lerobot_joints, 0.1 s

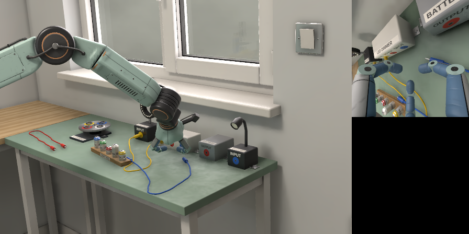R joints 25 54 68 -120 -54 -107, 655 -138 48, 44 51 -74, -56 -49 -67, 37, tips 0 -26 133, 23 13 132, -23 13 132. Torso joints 248. Base. Camera -295 -1435 601, 58 77 -27, 79 -61 -6
{"j1.pos": 24.7, "j2.pos": 54.1, "j3.pos": 68.2, "j4.pos": -120.3, "j5.pos": -53.6, "j6.pos": -106.8, "grip.pos": 26, "thumb_x.pos": 0.0, "thumb_y.pos": -26.4, "thumb_z.pos": 132.7, "index_x.pos": 23.2, "index_y.pos": 13.4, "index_z.pos": 132.4, "middle_x.pos": -23.1, "middle_y.pos": 13.3, "middle_z.pos": 132.3, "t1.pos": 247.5, "forward.pos": 0.0, "left.pos": 0.0, "turn_left.pos": 0.0}

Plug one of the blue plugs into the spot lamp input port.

{"j1.pos": 27.3, "j2.pos": 61.7, "j3.pos": 51.1, "j4.pos": -132.1, "j5.pos": -65.7, "j6.pos": -107.9, "grip.pos": 26, "thumb_x.pos": 0.0, "thumb_y.pos": -26.3, "thumb_z.pos": 132.7, "index_x.pos": 23.7, "index_y.pos": 13.4, "index_z.pos": 132.1, "middle_x.pos": -23.4, "middle_y.pos": 13.4, "middle_z.pos": 132.5, "t1.pos": 247.5, "forward.pos": 0.2, "left.pos": 0.0, "turn_left.pos": 0.0}
